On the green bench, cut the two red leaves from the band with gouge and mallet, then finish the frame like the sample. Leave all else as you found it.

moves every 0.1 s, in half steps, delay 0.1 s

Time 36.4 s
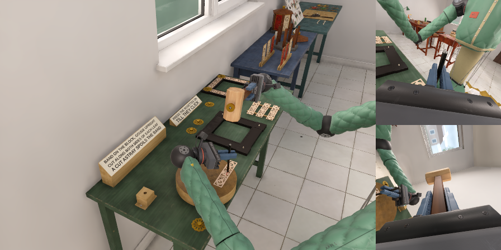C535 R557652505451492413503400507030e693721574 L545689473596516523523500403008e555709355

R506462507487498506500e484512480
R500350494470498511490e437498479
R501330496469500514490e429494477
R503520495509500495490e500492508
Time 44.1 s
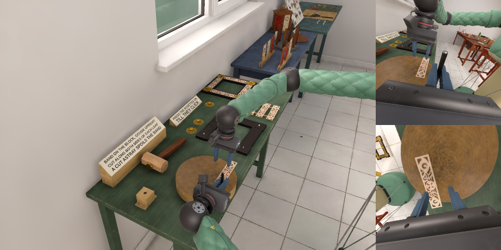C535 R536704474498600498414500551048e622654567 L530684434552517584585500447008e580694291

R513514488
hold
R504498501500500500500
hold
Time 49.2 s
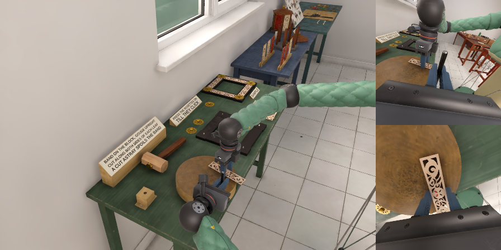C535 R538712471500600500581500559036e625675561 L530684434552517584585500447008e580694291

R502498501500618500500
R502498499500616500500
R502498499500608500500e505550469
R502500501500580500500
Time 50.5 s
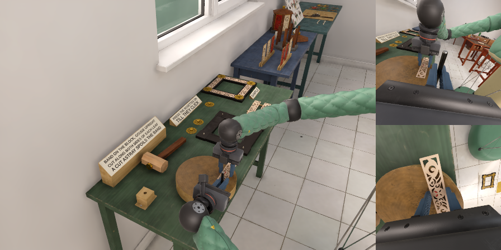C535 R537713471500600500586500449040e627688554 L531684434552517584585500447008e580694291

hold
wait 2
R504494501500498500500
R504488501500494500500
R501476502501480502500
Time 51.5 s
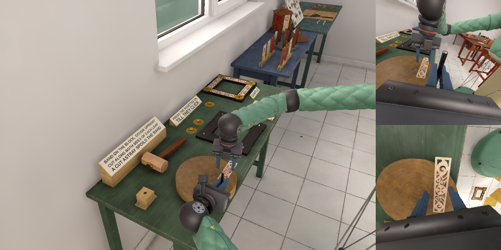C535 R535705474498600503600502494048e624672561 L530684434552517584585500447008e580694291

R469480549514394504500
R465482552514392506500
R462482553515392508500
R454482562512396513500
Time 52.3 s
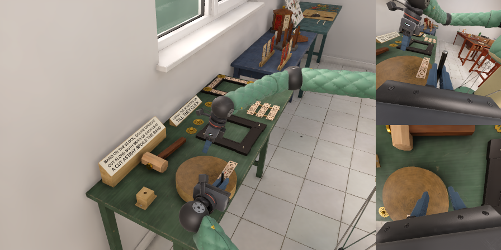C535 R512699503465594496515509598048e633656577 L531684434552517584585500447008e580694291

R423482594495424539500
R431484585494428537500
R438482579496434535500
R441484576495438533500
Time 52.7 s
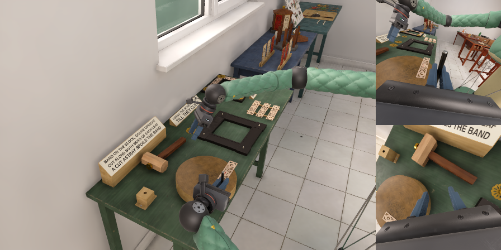C535 R500696519452584475469510594048e642660584 L530684434552517584585500447008e580694290

R447490568495440531500
R452498564493442531500
R460512554492444529500
R475542535490452524500
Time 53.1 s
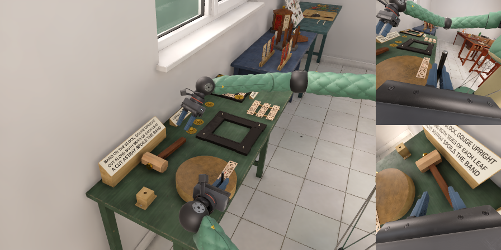C535 R489696532451572451432503573048e641667581 L530684434552517584585500447008e580694291

R488562516491460517500
R499560504493472512500
R504540499494484508500
R506520498497492503500
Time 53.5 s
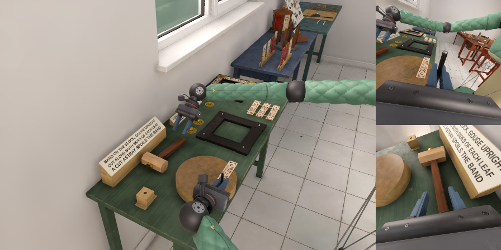C535 R488709534457564437418500557048e639676575 L530684434552517584585500447008e580694290

hold
R502494499
hold
R501498498
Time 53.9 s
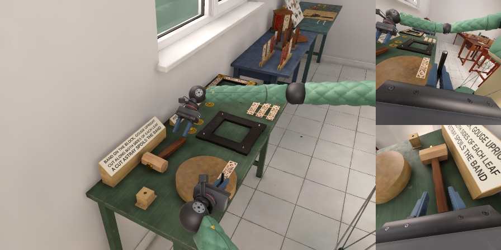C535 R488709534457564436417500556048e638676574 L531684434552517584585500447008e580694290

R498508494
R494520487
R489536476
R488546472
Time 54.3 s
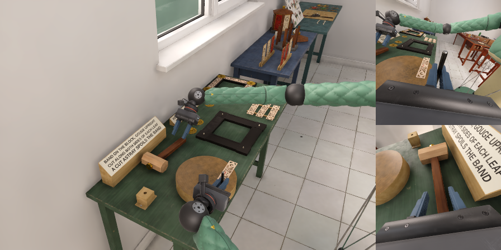C535 R486713531457564436417500556048e637678572 L531684434552517584585500447008e580694290

R491548476
R494538485
R498522494
R501508498
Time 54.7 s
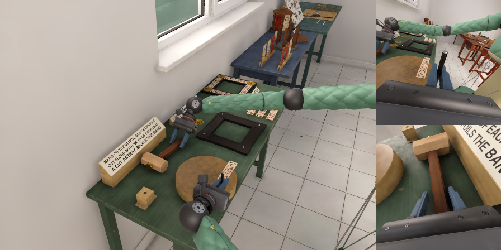C535 R484722528457564436417501556048e635682568 L530684434552517584585500447008e580694291

hold
hold
hold
R502498499500498500479
hold
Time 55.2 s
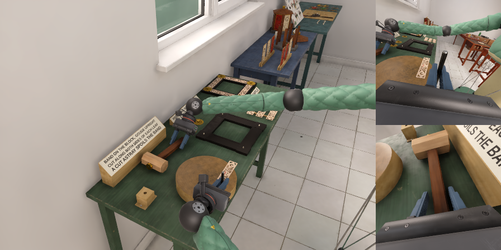C535 R484723527457564436417500556048e634682567 L531684434552517584585500447008e580694290

hold
R504496501
R504492501
R504484501
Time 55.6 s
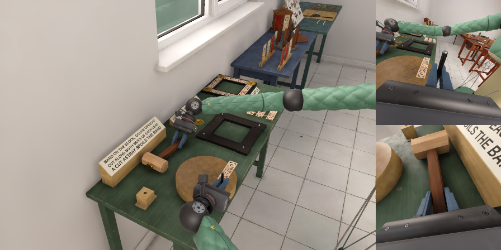C535 R484723527458564436417500556030e634682567 L530684434552517584585500447008e580694291

R504472499
R504454499
R501440496
R498428492
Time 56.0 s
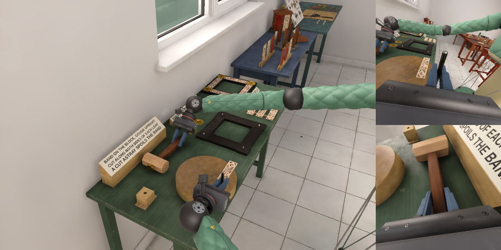C535 R484717527458565436417500555030e634678569 L530684434552517584585500447008e580694290

R495428489
R491424484
R490426480
R487434477
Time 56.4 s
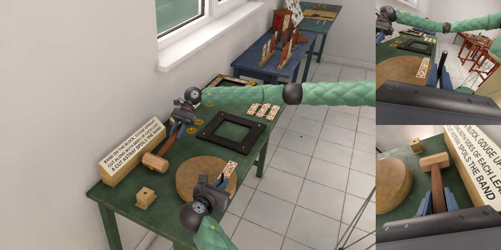C535 R482703524458565436417500555030e631672570 L530684434552517584585500447008e580694290

R487444479
R490458482497502503500
R495470489
hold
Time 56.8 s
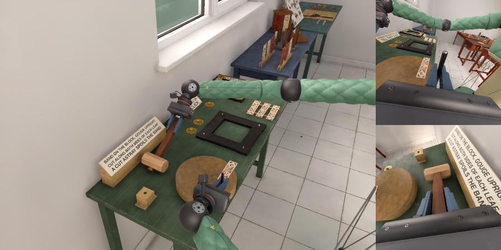C535 R479694520458565436417500556030e629668569 L530684434552517584585500447008e580694291

hold
R504496501
hold
R504494499498500501490
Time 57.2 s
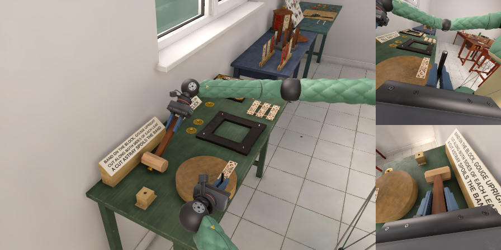C535 R479693520457564436417500556030e629668569 L531684434552517584585500447008e580694290

R502494499500500500490
R502494499500498500490
hold
R504494501 L502498501500498500500
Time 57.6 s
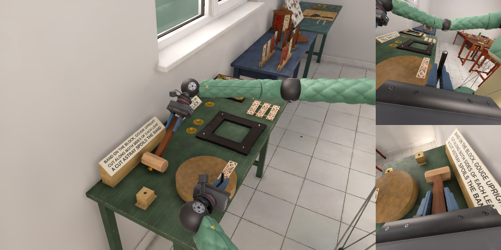C535 R479693520458564436417500555030e628668569 L530684434552517584585500447008e580694290

R504482501 L502498506500494500500
R504464501 L501498512500488500500
R506436500499500504500 L499498519500480500500
R512420499498498509500 L496498528500470500500
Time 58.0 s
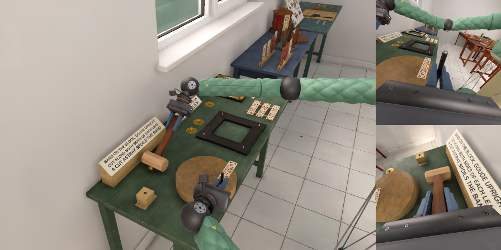C535 R479689520458565436417500555030e628665570 L530684436547517587588500452008e582694289

R524410497499496517500 L495498539500462500500
R540416494500492527500 L492500544501456502500
R559432495503486539500 L491502547501454502500
R571450494505482546500 L490502545500452500500
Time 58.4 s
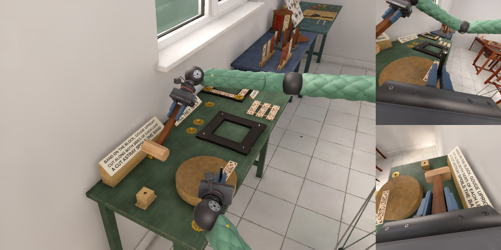C535 R484673519452560436415488552030e636664578 L528685444522517596597500477008e585692286

R577456492507482552500 L490502545500452500500
R576462490507482550500 L491500538500456500500
R562468492504484541500 L493498527500468500500
R550472492504486534500 L494498516500476500500
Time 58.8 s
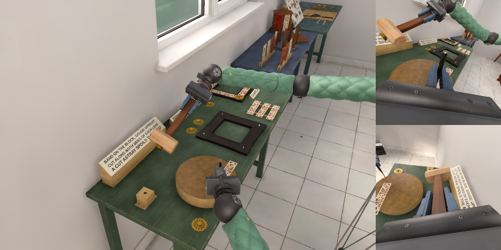C535 R499665517442546433419456540030e650674585 L526686452492517598600500509008e580680282

R544476493503490530500 L496498514500482500500e473468506
R552472493504488534500 L500496513500486500500e486502515
R569468492504484543500 L504496513500488500500e500540521
R583466490507482550500 L503498510500490500500e508550521
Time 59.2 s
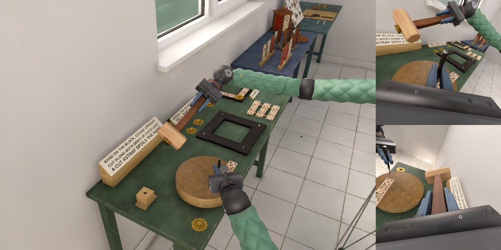C535 R509660515439535429428437531030e660681588 L525686455480517597598500520008e577677282

R592470487506482555500
R596476486506482555500
R598486486506480555500
R600494487508480554500
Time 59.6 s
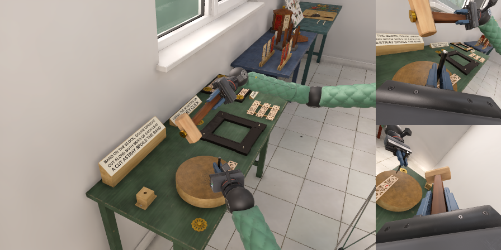C535 R527655512439516422454413518030e675696587 L525686456477517596597499524008e579681284

R602496486508482554500 L502496501
R600498487505482553500
R592498487504484547500
R572498489503488537500
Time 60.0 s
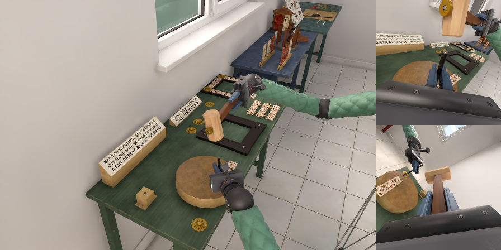C535 R548655510448501415487401508030e689712580 L525686456477517596597499523008e578681284

R550498492502492527500
R528498496500496515500
R512496499498498507500
hold
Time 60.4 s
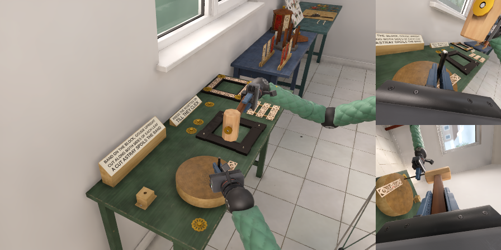C535 R557656508452496412502400504030e693716577 L525686456477517596597499523008e578681284

hold
hold
hold
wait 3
L510496512
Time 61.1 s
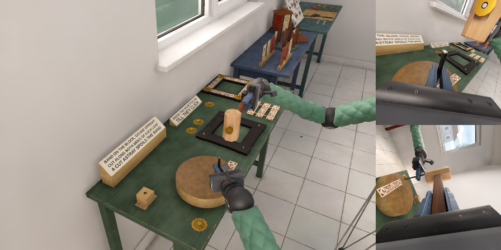C535 R557656508452495412502400504030e693717577 L525686456477517596597499523008e578681284

L517496528
L529496554
L536496573
L542498584e502618599
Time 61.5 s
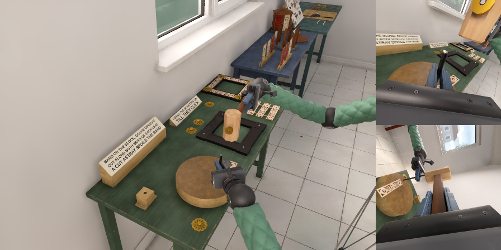C535 R557656508452495412502400504030e693717577 L529686463477517596597500523008e580697294

R504496501497500503500 L538498578e501596596
L532500559501500502500e499568575
R504494499 L522502537e500540548
L511504516e499518523
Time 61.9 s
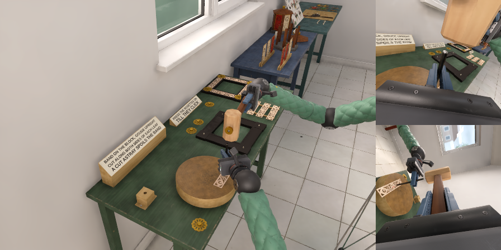C535 R557656508452495412502400504030e692717577 L535687477477516596597500524008e581713309

L506502505e497504511
Le495500506
hold
hold
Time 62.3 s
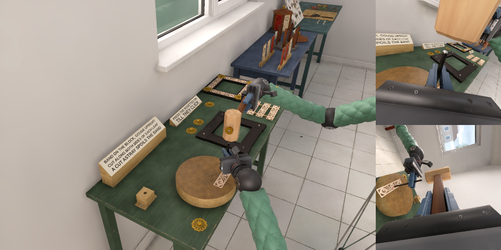C535 R557656508452495412502400504030e692717577 L536688479477516596597500523008e581713310

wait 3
L500502500
L498504501
L498504501
hold
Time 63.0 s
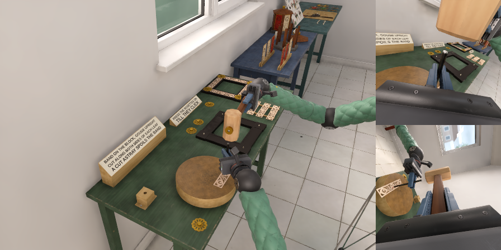C535 R557656508452495412502400504030e692717577 L535689479477516596597500523008e581713309

L502500501
L504502501
L504502501
hold
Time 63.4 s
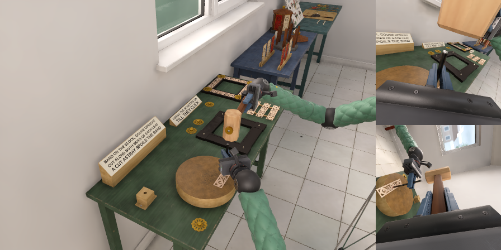C535 R557656508452495412502400504030e692717577 L535689479477516596597500523008e582713309

hold
hold
hold
R496408495474502512500
R491360490463502515500
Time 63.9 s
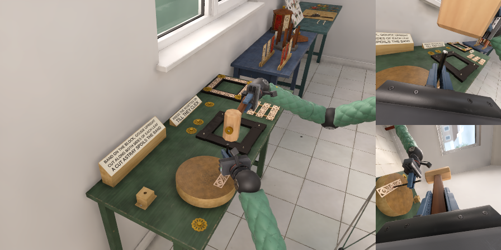C535 R556651508452490413504401509030e690718575 L535689479477516596597500523008e582713309

R492512488502500499500e490496501 L502500499
R498704494548500479500e555474546
R506650507533500486500e544488529
R506462505487500506500e486512481
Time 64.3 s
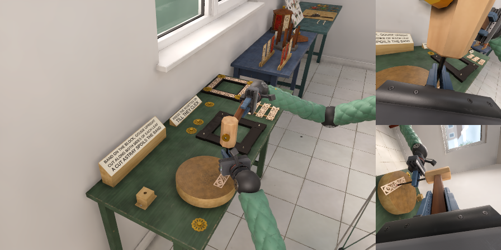C535 R555664507451497413502400502032e694719576 L535689479477517596597501523008e581713309

R500346494472500510490e440496482
R501328496470500513490e434492482
R503518497509500495490e500488513
R502706501549500477490e557476544
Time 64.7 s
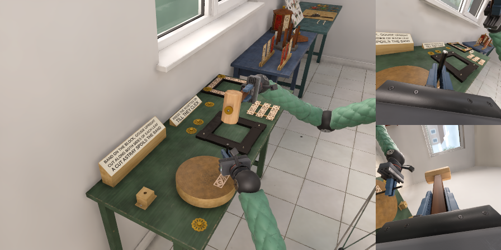C535 R554644505452484414507401514030e687718574 L535689479477516596597500523008e582714310

R507656508535500483500e544486529
R506466507489500505500e487512483
R500348494472500510490e442500480
R501328498470500513490e433494478
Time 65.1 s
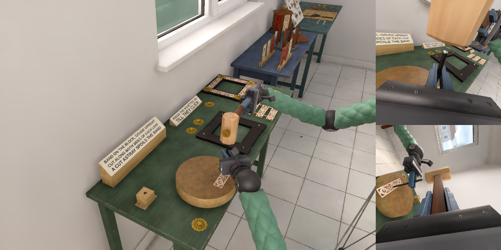C535 R555650507452486414506401513030e689719574 L535689479477516596597500524008e582714309

R503520497510500497490e501488510
R504706501550500479490e558478541
R507656508535500483500e546488528
R506466507489500505500e487512483
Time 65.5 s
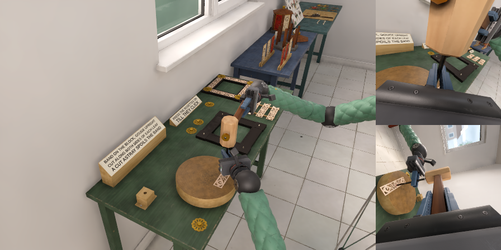C535 R555664507451497413502400503030e694718576 L535689479477516596597501524008e582713309

R500350494472500510500e440498480
R502322499461500518500e433508466
R503514497500500500500e500508492
R502702501546500480500e555488530
